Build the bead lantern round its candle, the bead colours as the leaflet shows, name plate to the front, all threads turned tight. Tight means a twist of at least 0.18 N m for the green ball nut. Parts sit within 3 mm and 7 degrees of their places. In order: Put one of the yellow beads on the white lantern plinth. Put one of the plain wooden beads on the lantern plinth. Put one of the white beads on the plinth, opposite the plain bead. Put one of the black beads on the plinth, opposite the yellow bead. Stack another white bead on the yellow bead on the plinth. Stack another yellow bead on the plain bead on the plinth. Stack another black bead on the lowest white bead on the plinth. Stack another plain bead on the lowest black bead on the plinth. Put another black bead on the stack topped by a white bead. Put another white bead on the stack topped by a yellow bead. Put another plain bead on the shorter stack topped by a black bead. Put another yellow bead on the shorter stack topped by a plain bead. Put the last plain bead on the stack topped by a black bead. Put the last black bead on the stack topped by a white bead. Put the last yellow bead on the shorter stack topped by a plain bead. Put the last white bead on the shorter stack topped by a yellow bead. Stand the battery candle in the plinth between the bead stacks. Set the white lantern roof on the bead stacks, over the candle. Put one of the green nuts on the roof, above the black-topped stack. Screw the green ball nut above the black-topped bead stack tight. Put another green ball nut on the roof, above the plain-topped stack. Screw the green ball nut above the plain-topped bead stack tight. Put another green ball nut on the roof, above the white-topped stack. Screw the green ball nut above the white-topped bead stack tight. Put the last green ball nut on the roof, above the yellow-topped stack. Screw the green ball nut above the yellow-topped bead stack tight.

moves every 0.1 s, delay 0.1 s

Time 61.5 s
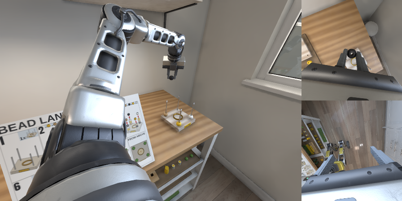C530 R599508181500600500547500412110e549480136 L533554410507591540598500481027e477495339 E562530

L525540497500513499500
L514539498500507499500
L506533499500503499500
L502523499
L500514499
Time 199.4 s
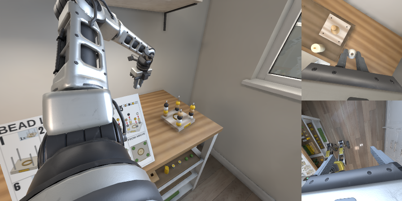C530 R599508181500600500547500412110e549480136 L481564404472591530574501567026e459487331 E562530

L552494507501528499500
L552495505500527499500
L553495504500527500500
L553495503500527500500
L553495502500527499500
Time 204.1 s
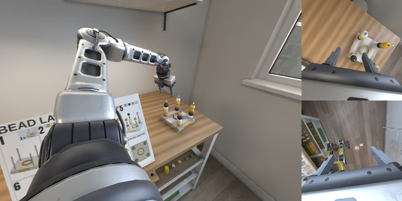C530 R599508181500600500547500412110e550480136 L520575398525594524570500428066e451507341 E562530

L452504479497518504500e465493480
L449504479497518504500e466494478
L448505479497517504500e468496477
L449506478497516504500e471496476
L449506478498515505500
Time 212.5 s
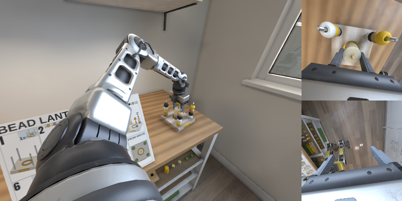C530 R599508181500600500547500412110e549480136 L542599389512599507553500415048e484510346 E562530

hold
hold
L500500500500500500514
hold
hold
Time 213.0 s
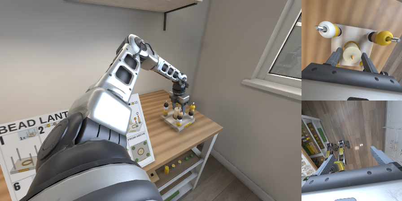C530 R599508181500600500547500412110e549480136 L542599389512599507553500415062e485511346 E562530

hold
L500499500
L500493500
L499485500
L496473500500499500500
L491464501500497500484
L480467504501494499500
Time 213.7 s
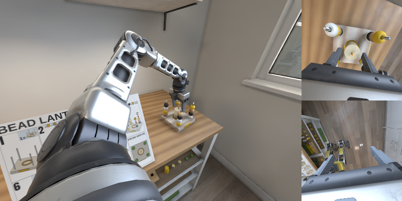C530 R599508181500600500547500412110e549480136 L541590389512599508554500416062e480505345 E562530

L468475506501490498500
L457482508502487498500
L451487509502486498500
L448491508502486498500
L447495508503487498500
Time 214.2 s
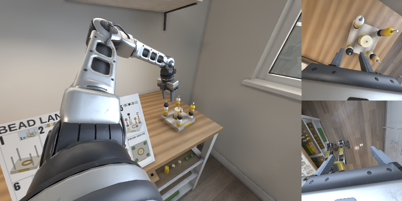C530 R599508181500600500547500412110e549480136 L520578393514598514571500429046e457501340 E562530

L446496508503488498500e464492482
L446497507503489498500e470490480
L446499507503490498500e473491480
L446501507503491498500
L446502507504492499500
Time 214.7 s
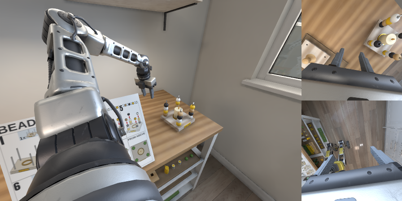C530 R599508181499600500547500412110e549480136 L493577396515596522583499445046e442498332 E562530

L446504507504493499500
L446506506503494498500
L446507506504495498500
L447509505504496499500
L448510504504496499500
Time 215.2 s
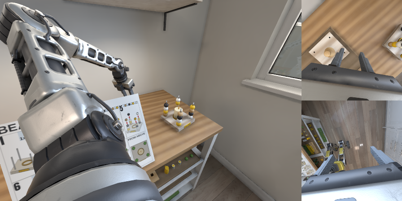C530 R599508181500600500547500412110e549480136 L463580400516594531590499456046e430498322 E562530

L453512504503497499500
L459514504503498499500
L473521502
L486525501
L495521501
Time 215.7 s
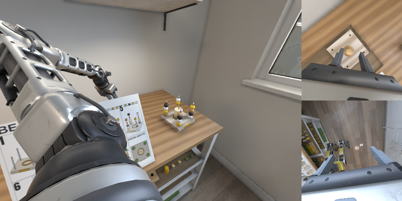C530 R599508181500600500547500412110e549480136 L440588402517591537591499460046e421505318 E562530

L499513500
L500506500
hold
L500500500
hold
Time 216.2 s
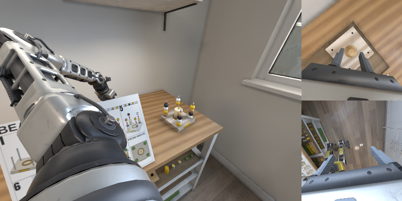C530 R599508181500600500547500412110e549480136 L438594402516592537592500460046e421508319 E562530

hold
L501503500
L502508501
L502514501
L501518501
L500516500
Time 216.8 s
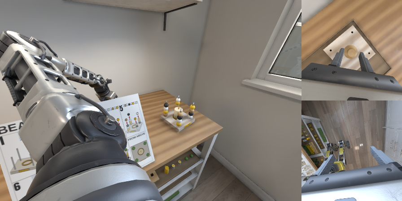C530 R599508181500600500547500412110e549480136 L439599402516592537592500460046e421510321 E562530

L500511499
L500507500
L500505500
hold
hold
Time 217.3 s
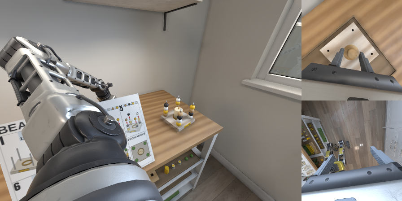C530 R599508181500600500547500412110e549480136 L439604402516592537592500460046e422513323 E562530

L500500500501500500464
hold
L500500500500500500500
hold
L500499500
L500494500
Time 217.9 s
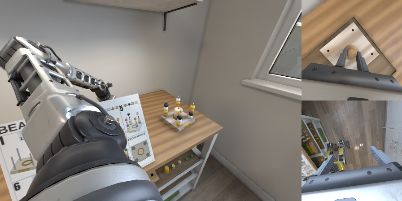C530 R599508181500600500547500412110e549480136 L439604402516591537592500460029e422512323 E562530

L501488501
L502483504
L505481508
L512483514
L520487520
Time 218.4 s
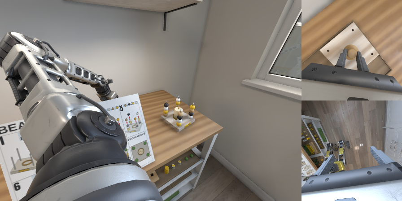C530 R599508181500600500547500412110e549480136 L440597404516591537592500460029e422510322 E562530

L530486521500499500500
L538481518500498500500e516498515
L544478511501497500500e515494511
L546477504501497500500
L546478496500497499500
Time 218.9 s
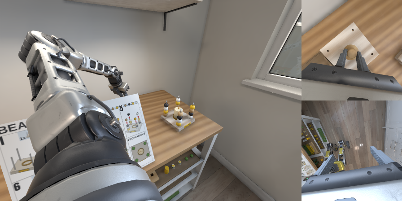C530 R599508181500600499547500412110e549480136 L458588413515591538593500462029e430509329 E562530

L545478491500497499500
L544477488500497500500
L543478486500496500500
L541480484500496499500
L537481484500497499500
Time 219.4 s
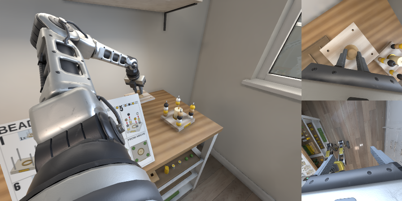C530 R599508181500600499547500412110e549480136 L483576408512591539595501469029e439499331 E562530

L530484485500498500500
L523489488500499500500
L515494492500499499500
L508496496
L504498498
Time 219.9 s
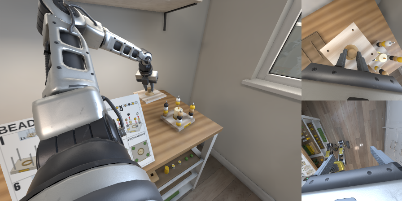C530 R599508181500600500547500412110e549480136 L498568401511591539596500473029e446493330 E562530

hold
hold
hold
hold
L505500499
L512500497
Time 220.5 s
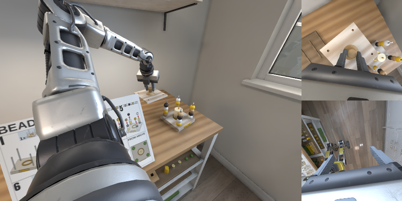C530 R599508181500600500547500412110e549480136 L500568401512591539596499473029e447492330 E562530

L523500493500500501500
L534499490
L542499488
L546499487
L547499486
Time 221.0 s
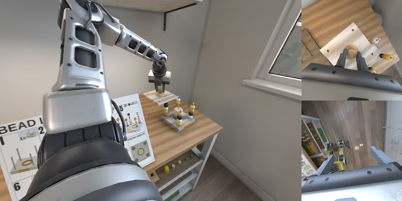C530 R599508181500600500547500412110e549480136 L519568395510591539596501473029e461490333 E562530

L547499487500500499500e531501507
L542500488e525506508
L534500490e520508507
L525501493e515506505
L517503495e510506505
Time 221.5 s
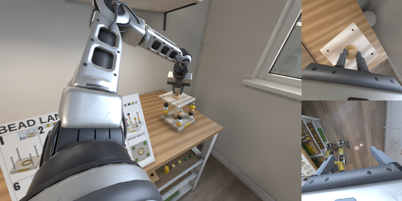C530 R599508181500600500547500412110e549480136 L540568389511591539596500473029e474492337 E562530

L509505497e504507506
L503506499e500507505
L500504500
hold
hold
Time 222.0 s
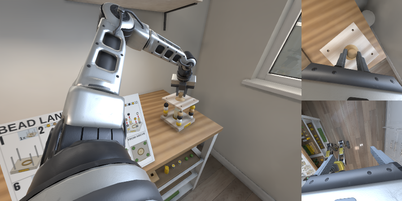C530 R599508181500600500547500412110e549480136 L542571389511591539596500473029e475494338 E562530

L500500500
L500502500
L500503500
L500504500
L500505500
L500505500
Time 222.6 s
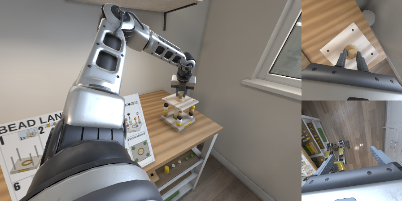C530 R599508181500600500547500412110e549480136 L542572389511591539596500473029e476495339 E562530

L500505500
L500505500
L500505500
L500505500
L500506500
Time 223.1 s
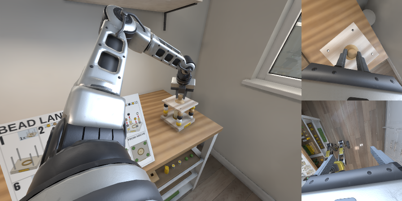C530 R599508181500600500547500412110e549480136 L542575389511591539596500473029e476495339 E562530

L499508500
L499510500
L500501501500500500500
L500501500499500500500
hold
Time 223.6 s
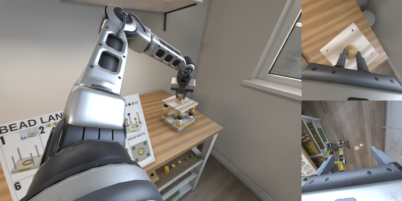C530 R599508181500600500547500412110e549480136 L542575389511591541596500473029e476495339 E562530

L500501500
hold
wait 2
L501501499499500501500
hold
L501501500
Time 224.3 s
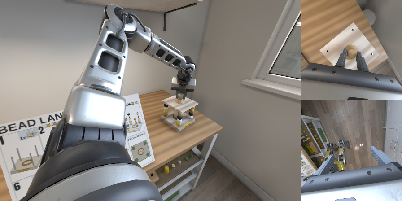C530 R599508181500600500547500412110e549480136 L542575388511591539596500473029e477495339 E562530

hold
L498499501
L497499501
hold
L499499500
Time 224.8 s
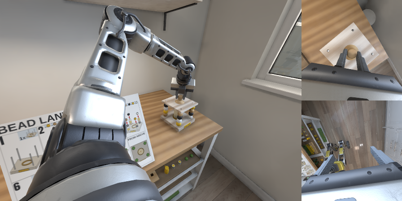C530 R599508181500600500547500412110e549480136 L542575389511591539596500473029e476495339 E562530

L501500501
L502500501
L501500501
L500500500
L498500499
L498500498
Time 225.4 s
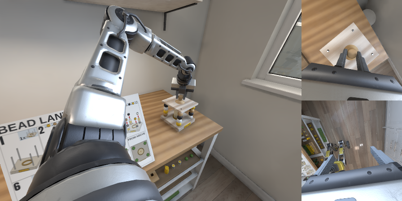C530 R599508181500600500547500412110e549480136 L542576389511591539596500473029e477495339 E562530

hold
hold
L500500500
L500500502
hold
L500500501
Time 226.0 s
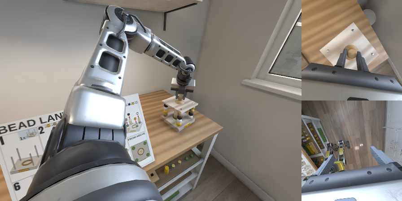C530 R599508181500600500547500412110e549480136 L542576389511591539596500473029e477496339 E562530

L500500499
L500500498
L501499498
L500499499
L500501500
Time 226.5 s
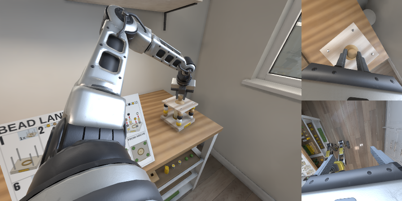C530 R599508181500600500547500412110e549480136 L542576388511591540596500473029e477495339 E562530

L499503500
L499504500
L499505500
hold
hold
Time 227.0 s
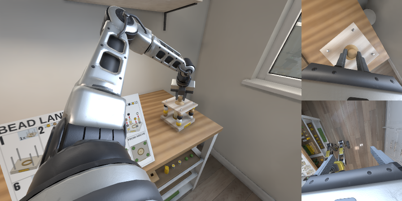C530 R599508181500600500547500412110e549480136 L542577389511591540596500473029e477496339 E562530

L500502500499500500513
hold
L500501500
L500495499
L500488500
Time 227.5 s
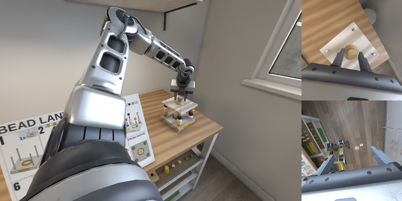C530 R599508181500600500547500412110e549480136 L542578389511592539596500473042e477496340 E562530

L497481502500498500500
L491475504500496500497
L480481509500492500500
L468493514500487501500
L459502519500482501500
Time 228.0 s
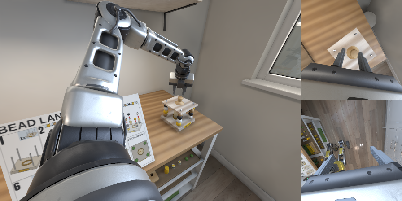C530 R599508181500600500547500412110e549480136 L535568391507591540598500482039e471493338 E562530

L453507521500479501500
L451508521501479500500
L450508521501479500500
L450508521500479501500
L450508520500479501500
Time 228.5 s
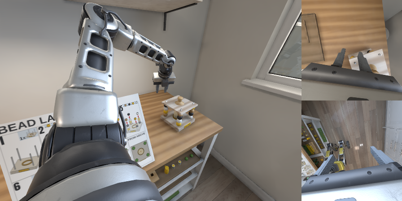C530 R599508181500600500547500412110e549480136 L512571402493591540599500517039e463495338 E562530

L450508518500479501500
L449508516500480501500
L448509513500481501500
L447509510500481500500
L447508507500481500500
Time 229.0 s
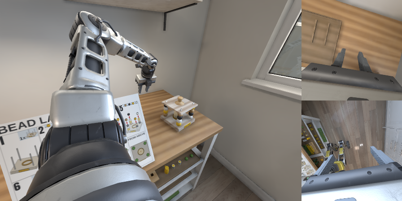C530 R599508181500600500547500412110e549480136 L484576411477591534584501554039e456499339 E562530

L447508505500482501500
L447508502500483501500
L446508499500484501500
L446509496500485501500
L447509493500485500500
